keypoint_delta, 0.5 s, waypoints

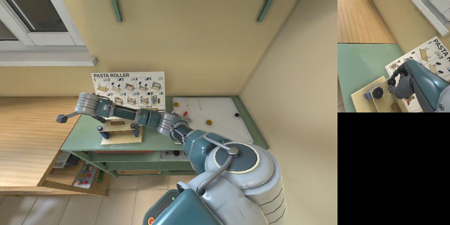R -362 494 361, 2 100 0, -59 1 81, 9, tips 13 30 124, 16 64 125, 7 44 66, -10 41 59, -21 40 53. Base. Head -39 50. Camera 617, 0 77 64, 100 0 0

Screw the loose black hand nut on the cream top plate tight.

R498498498489500493513499512t500499500i500502500m500500500r500500500l500500500 B500500501
